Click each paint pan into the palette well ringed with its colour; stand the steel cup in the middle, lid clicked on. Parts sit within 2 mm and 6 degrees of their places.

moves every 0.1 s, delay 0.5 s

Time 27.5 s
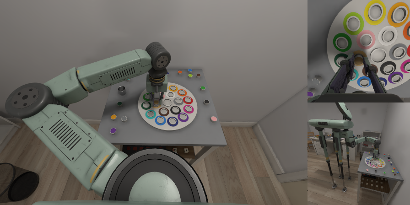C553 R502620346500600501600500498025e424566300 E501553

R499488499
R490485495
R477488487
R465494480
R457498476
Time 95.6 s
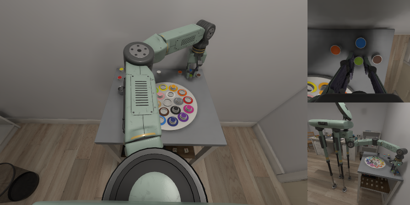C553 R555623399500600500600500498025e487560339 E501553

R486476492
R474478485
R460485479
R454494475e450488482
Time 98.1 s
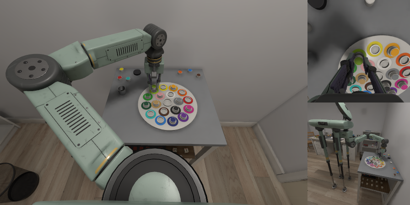C553 R500616369500600500600500498024e433551308 E501553

hold
R500511500
R500504500
R500500500
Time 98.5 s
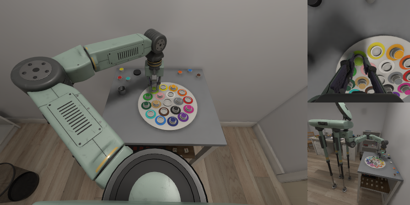C553 R500620369500600500600500498024e433553309 E501553

R500498500
hold
hold
R500498500500500500512
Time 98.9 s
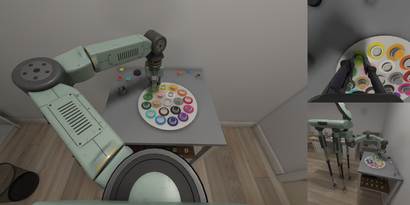C553 R500620370500600500600500498024e433554309 E501553

hold
hold
hold
hold
hold
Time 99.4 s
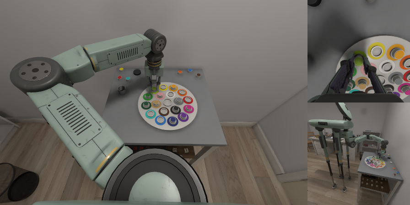C553 R500620369500600500600500498024e433553308 E501553

R500496501
R500488501
R502485509
R505487522501499500500
R507494535
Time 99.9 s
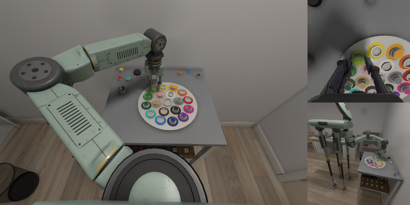C553 R500619369500600500600500498036e433553308 E501553

R508498543501500500500
R509500546502500500500
R509500546
R509501544502500500500
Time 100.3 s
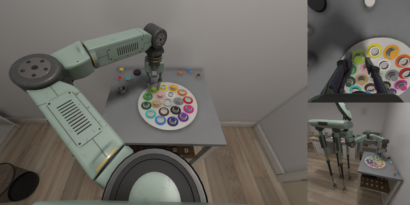C553 R500615372500600500600500498036e434551309 E501553

R508501540502500500500
R506503532503500500500
R504506523
R502508514502500500500
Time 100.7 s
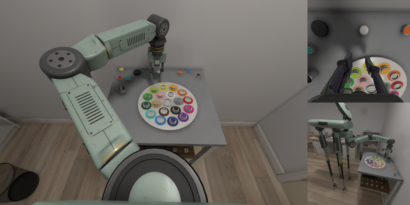C553 R504613389500600501600500498036e443553318 E501553

R501506506
R500503501
hold
hold
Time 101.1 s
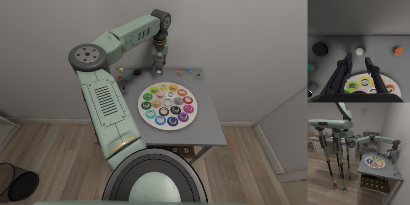C553 R506614403500600503600500498036e455555327 E501553

hold
R501507501
R501514501
R501517501
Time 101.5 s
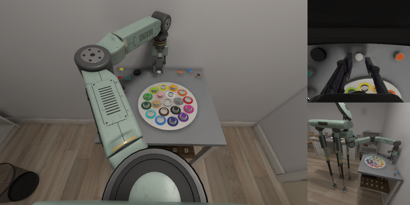C553 R507616407500600504600500498036e457557329 E501553

R501513500500500500464
R500507500
R500503500
hold
hold
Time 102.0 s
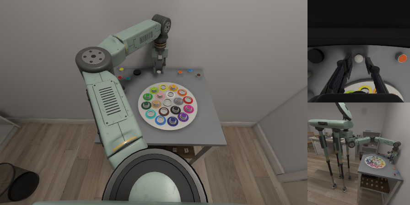C553 R507620407500600504600500498036e457558329 E501553

hold
hold
R500491499
R501482497
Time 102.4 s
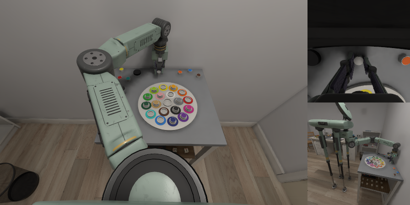C553 R507623407500600505600500498025e457560329 E501553

R504475487
R508477474
R512485461
R515494453
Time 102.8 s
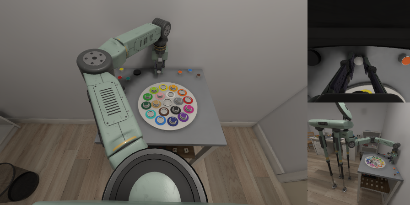C553 R507623407500600505600500498024e457560329 E501553

R516499449
R517500448
R517500449e487488486
R516500450e490489488
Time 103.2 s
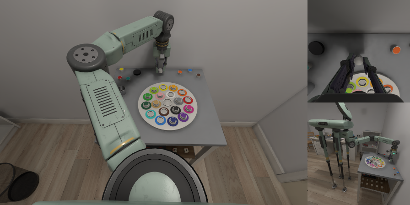C553 R510613400500600505600500498024e454555327 E501553

R514501456
R511503466
R507505480
R503506492
